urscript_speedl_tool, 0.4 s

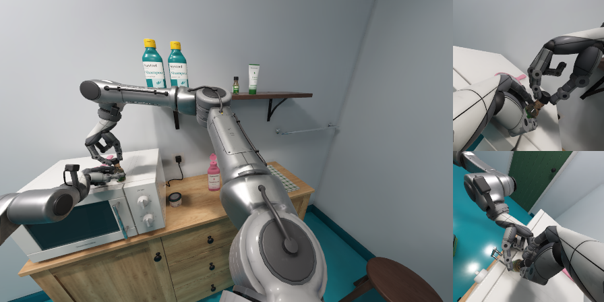R -415 258 501, 23 97 11, -88 25 -41, 17, tips 16 34 134, 25 66 135, 7 67 135, -11 44 65. L -416 316 499, 47 33 82, 86 0 -50, 27, tips 15 -29 134, 26 -72 136, 7 -73 135, -11 -46 61. Camera 1424, 0 41 91, 100 0 0

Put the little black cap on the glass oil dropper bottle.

speedl(in_tool([-0.002, -0.005, 0.008, -0.59, 0.01, 0.00]), a=5) # right
rq_move(220) # right
set_thumb([0.000, -0.003, 0.003]) # right
set_index([0.000, 0.002, 0.002]) # right
set_middle([0.000, 0.003, 0.002]) # right
set_ring([0.000, 0.000, 0.008]) # right
speedl(in_tool([0.001, 0.001, 0.001, 0.00, 0.00, 0.00]), a=5) # left
rq_move(225) # left
set_thumb([0.000, 0.007, 0.002]) # left
set_index([0.002, -0.005, 0.000]) # left
set_middle([0.001, -0.006, 0.001]) # left
set_ring([0.000, 0.003, 0.005]) # left
